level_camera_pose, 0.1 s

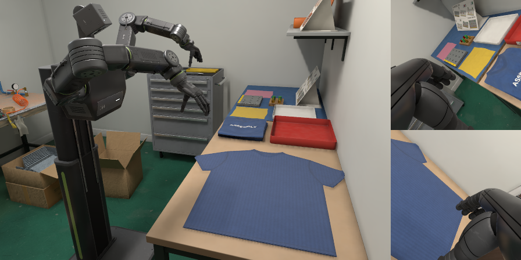R -10 328 1014, 0 100 0, 95 0 -31, 81, tips 13 -10 103, 18 89 104, 3 90 105, -11 90 102, -24 88 86. L -5 244 1628, 7 99 9, -63 12 -77, 81, tips 13 10 103, 18 -89 104, 3 -90 105, -11 -90 102, -24 -88 86. Base. Camera 1496, -1 37 93, 100 2 0
R497582504500600500595500469081t500500500i500500500m500500500r500500500l500500500 L499561657507599509437512423081t500500500i500500500m500500500r500500500l500500500 B500500500

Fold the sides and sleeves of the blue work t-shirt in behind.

L499562657507599509437512423081
